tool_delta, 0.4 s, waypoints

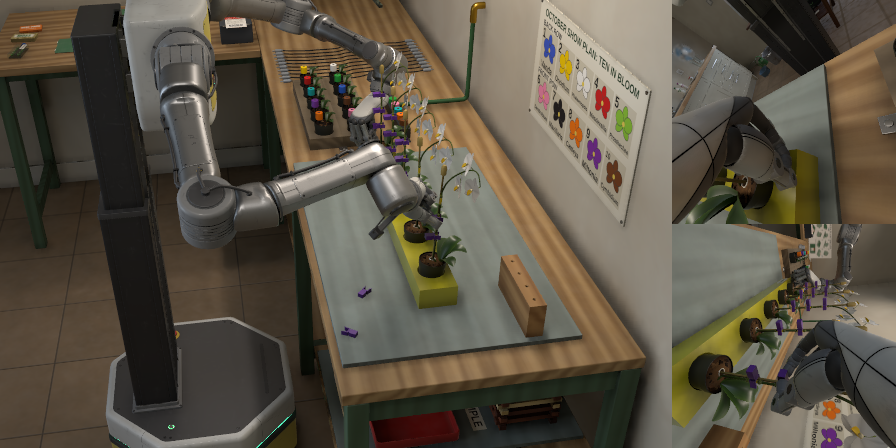R 192 968 1503, 68 71 19, -25 -2 97, 0, tips 19 45 121, 18 68 123, 7 49 67, -11 47 60. L 67 1099 2086, 14 98 -15, 78 -1 63, 0, tips 19 -46 120, 20 -55 121, 7 -49 67, -11 -47 60. Base. Camera 1163, -1 54 84, 100 2 0

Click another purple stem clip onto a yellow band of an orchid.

R510500492500500500501t504525487i506473485m500500500r500500500 L503500509502500499500t503473487i506524484m500501501r500500500 B500500500
